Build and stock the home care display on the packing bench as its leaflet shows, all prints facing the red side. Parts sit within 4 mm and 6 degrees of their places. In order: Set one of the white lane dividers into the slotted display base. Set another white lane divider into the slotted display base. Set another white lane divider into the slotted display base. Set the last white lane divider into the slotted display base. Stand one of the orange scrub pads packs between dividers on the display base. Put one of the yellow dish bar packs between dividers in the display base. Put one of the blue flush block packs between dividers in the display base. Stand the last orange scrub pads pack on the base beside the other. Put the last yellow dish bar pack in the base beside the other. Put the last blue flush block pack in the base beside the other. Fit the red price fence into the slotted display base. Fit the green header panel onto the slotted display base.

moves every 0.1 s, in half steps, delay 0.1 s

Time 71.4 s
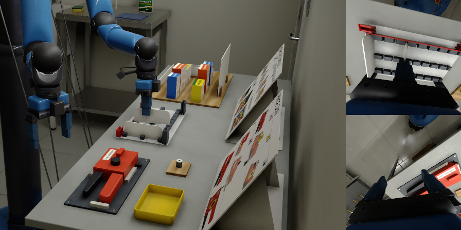C523 R425645538500600499565500576094e400607612 L486661634505600499524500597002e439598701

L496506501
L497506501502500501500
L500508500501500504500
L502508501501500509500
L502508501501500509500
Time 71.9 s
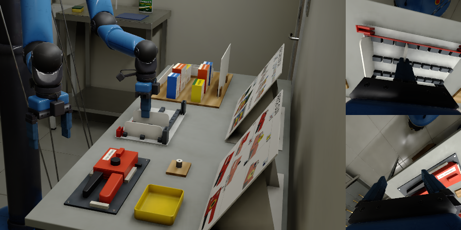C523 R425645538500600499565500576094e400607612 L485663634503600499524500597002e439598701

L503508499
L501508498
L500504500
L499504502500500500500
hold
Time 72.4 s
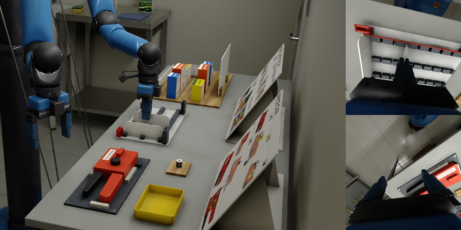C523 R425645538500600499565500576094e400607612 L486664633500600499524501597002e441597700

hold
L500500500
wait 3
L500500500500500500510
L500500500500500500506
hold
hold
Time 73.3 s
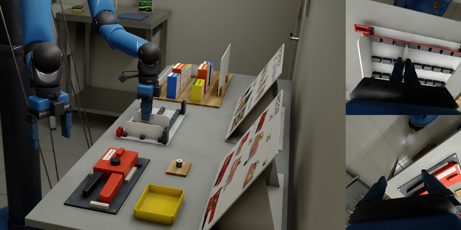C523 R425645538500600499565500576094e400607612 L486664633500600500524500597012e441597700

hold
hold
L500498500500500500519
hold
L500500500
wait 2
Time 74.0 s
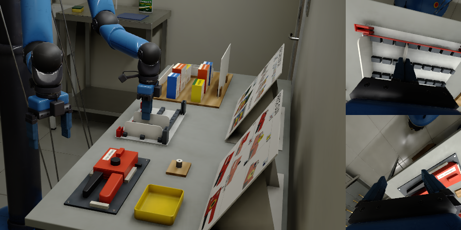C523 R425645538500600499565500576094e400607612 L486664633500600500524500597014e441597699

hold
hold
hold
L500474500
L501446504
L505428523
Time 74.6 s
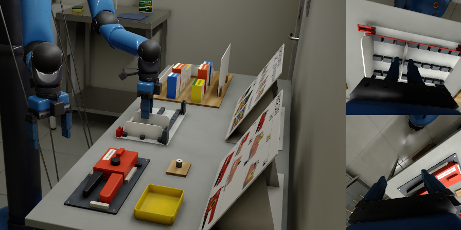C523 R425645538500600499565500576094e400607612 L486660633500600500524500597025e441597700

L513422547
L522436576
L527456592
L530472602
L533482605
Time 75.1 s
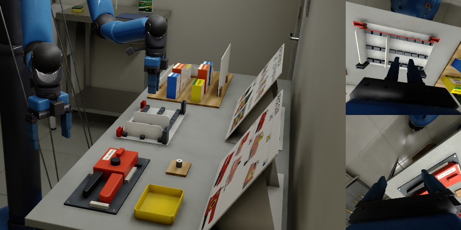C523 R425645538500600500565500576094e400607612 L491644651500600499524501597025e440601709

L533488607501500498500
L531492606499500496500
L531496606
L533500607501500498500
L532500609501500496500
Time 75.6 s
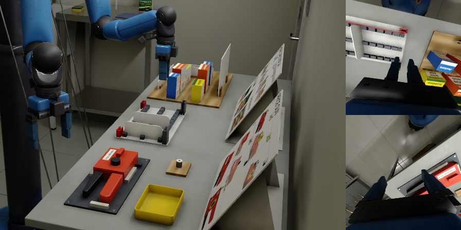C523 R425645538500600499565500576094e400607612 L500641680502600498524502597025e436606723

L532500609
L533500607
L533502607503500499500
L535502607
L533500607
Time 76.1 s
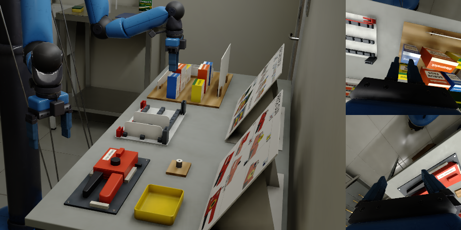C523 R425645538500600499565500576094e400607612 L509641710504600498524501597025e434607732

L532500609
L534500609504500501500
L535500607
L533500607503498503500
L533502607502498505500
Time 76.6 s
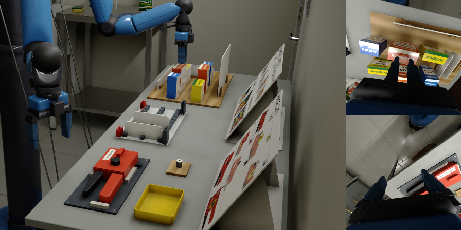C523 R425645538500600499565500576094e400607612 L518641739503600499524500597025e439606737

L533502607502500505500
L533504607
L533506607
L533510607
L531516606
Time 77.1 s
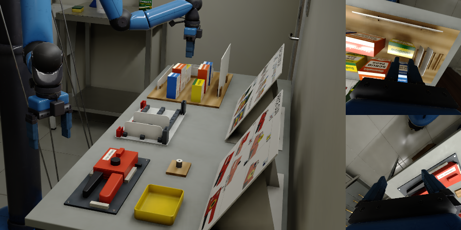C523 R425645538500600499565500576094e400607612 L527642768500600500524500597025e451602747

L530526597
L527534586
L516540557
L508540526
L503526510
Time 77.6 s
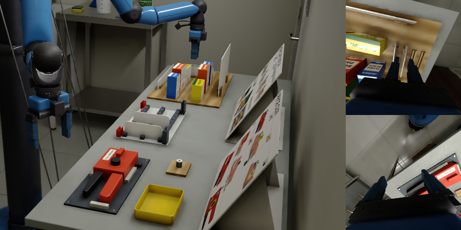C523 R425645538500600499565500576094e400607612 L534651789500600500524500597025e461595757

hold
hold
L500502500500500500500
L500502500
hold
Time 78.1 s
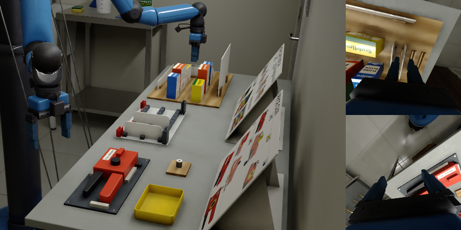C523 R425645538500600499565500576094e400607612 L534653790500600500524500597025e461595758

hold
hold
L509516499
L516534497
L513538498
L506534500
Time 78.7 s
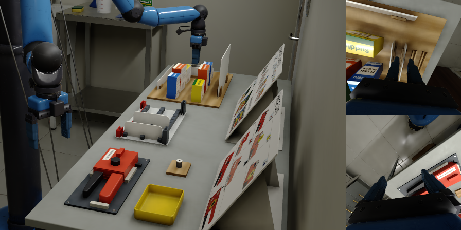C523 R425645538500600499565500576094e400607612 L536657790500600500524500597025e463593758

L500528500
L500518500
L500508500
hold
hold
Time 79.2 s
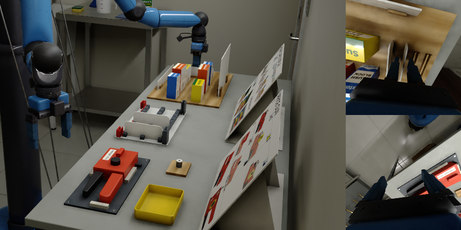C523 R425645538500600499565500576094e400607612 L537664790500600500524500597025e464592759

L500500500500500500476
hold
hold
hold
hold
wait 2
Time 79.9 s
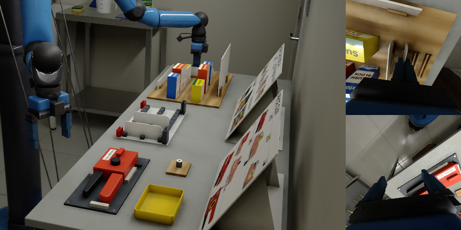C523 R425645538500600499565500576094e400607612 L537664790500600500524500597003e464592759

hold
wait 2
L498482499
L498460499
L498434495
L495416485
